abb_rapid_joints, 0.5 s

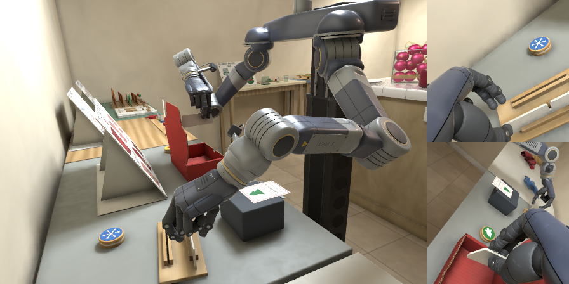R joints 41 51 -49 110 88 -99 -35, 379 -81 192, 0 14 -99, -1 99 14, 0, tips 14 40 124, 23 50 126, 4 53 125, -10 43 56, -22 42 51. L joints 63 56 -58 70 68 -61 -19, 598 393 81, 11 -16 -98, -98 17 -14, 29, tips 15 -26 124, 23 -69 125, 6 -69 125, -10 -40 66, -22 -39 60. Torso joints 567. Base. Camera 715 831 397, -35 -89 -30, -92 38 -6
T_ROB_R: MoveAbsJ [40.7,50.9,-49.4,109.8,87.8,-99.4,-35.1], vmax, fine, tool0;
T_ROB_R: g_MoveTo 0.0;
T_ROB_R: Set_thumb [13.9,40.0,123.8];
T_ROB_R: Set_index [23.4,50.3,125.6];
T_ROB_R: Set_middle [4.3,53.0,124.7];
T_ROB_R: Set_ring [-10.3,42.9,56.2];
T_ROB_R: Set_little [-22.0,41.7,51.0];
T_ROB_L: MoveAbsJ [63.0,55.8,-58.4,69.9,67.7,-61.5,-18.8], vmax, fine, tool0;
T_ROB_L: g_MoveTo 28.8;
T_ROB_L: Set_thumb [15.3,-25.5,124.4];
T_ROB_L: Set_index [23.4,-69.3,125.2];
T_ROB_L: Set_middle [5.8,-69.4,125.0];
T_ROB_L: Set_ring [-10.0,-40.4,66.1];
T_ROB_L: Set_little [-21.5,-38.6,59.6];
Set_torso [566.8];
Set_base [0.0,0.0,0.0];

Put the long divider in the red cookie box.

T_ROB_R: Set_thumb [19.6,73.0,105.9];
T_ROB_R: Set_index [17.8,30.2,115.8];
T_ROB_R: Set_middle [4.9,38.7,115.9];
T_ROB_R: Set_ring [-10.7,42.4,56.1];
T_ROB_R: Set_little [-21.6,41.7,50.9];
T_ROB_L: MoveAbsJ [62.5,52.2,-58.8,67.1,66.9,-58.2,-22.9], vmax, fine, tool0;
T_ROB_L: g_MoveTo 14.4;
T_ROB_L: Set_thumb [15.4,-33.1,124.4];
T_ROB_L: Set_index [23.4,-61.4,125.2];
T_ROB_L: Set_middle [5.8,-61.5,125.0];
T_ROB_L: Set_ring [-10.0,-40.8,66.2];
T_ROB_L: Set_little [-21.2,-38.5,59.6];
